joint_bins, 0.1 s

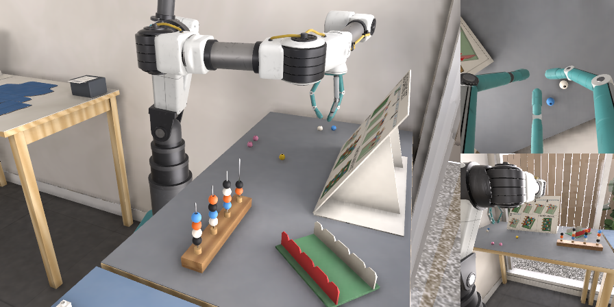R joints 98 17 -83 84 -91 98 142, 551 48 879, -1 0 -100, -25 97 0, 27, tips 0 -20 199, 17 10 199, -17 10 199. Torso joints 237. Base. Camera 421 -1143 1283, -15 89 -43, 99 16 0

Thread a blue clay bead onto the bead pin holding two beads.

127 119 127 115 126 126 125 39 128 128 128 128 128 128 128 128 128 128 128 128 128
